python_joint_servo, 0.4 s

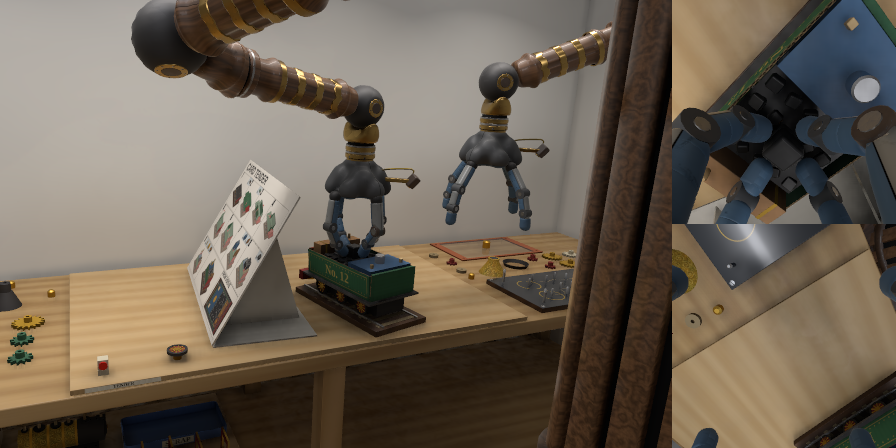R joints 48 91 -114 119 78 -69 -32, 568 -202 198, 0 0 -100, -24 97 0, 195, tips 0 -107 179, 107 0 179, 0 107 179, -107 0 179. L joints 40 75 -109 111 68 -79 90, 580 109 139, 1 0 -100, -97 -25 -1, 35, tips 0 27 179, 28 1 179, 0 -28 179, -28 0 179. Torso joints 494. Base. Camera -449 611 479, 88 -39 -25, -40 -92 5
right.servo_j([0.844, 1.588, -1.992, 2.069, 1.367, -1.196, -0.554])
right.gripper.move(0.195)
right.move_thumb(0.000, -0.107, 0.179)
right.move_index(0.107, 0.000, 0.179)
right.move_middle(0.000, 0.107, 0.179)
right.move_ring(-0.107, 0.000, 0.179)
left.servo_j([0.702, 1.303, -1.899, 1.932, 1.187, -1.372, 1.564])
left.gripper.move(0.035)
left.move_thumb(0.000, 0.027, 0.179)
left.move_index(0.028, 0.001, 0.179)
left.move_middle(0.000, -0.028, 0.179)
left.move_ring(-0.028, 0.000, 0.179)
torso.move(0.494)
base.move(0.000, 0.000, 0.000)

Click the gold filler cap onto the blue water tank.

right.move_thumb(0.000, -0.108, 0.178)
left.servo_j([0.712, 1.338, -1.873, 1.960, 1.224, -1.390, 1.578])
left.gripper.move(0.041)
left.move_thumb(0.000, 0.031, 0.180)
left.move_index(0.031, 0.000, 0.179)
left.move_middle(0.000, -0.031, 0.179)
left.move_ring(-0.030, 0.000, 0.179)
